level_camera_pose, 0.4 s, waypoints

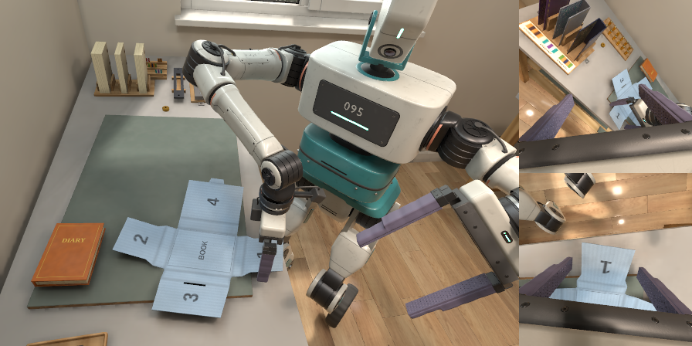R 88 654 448, 0 100 0, -7 0 -100, 128. L 243 413 257, -70 71 -8, -66 -61 43, 128. Base. Camera 1504, 8 67 74, 99 -11 0
R522664362500600500493500400128 L561603314430571492434439543128 B500500500

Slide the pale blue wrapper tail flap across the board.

R522669362500600500493500400093
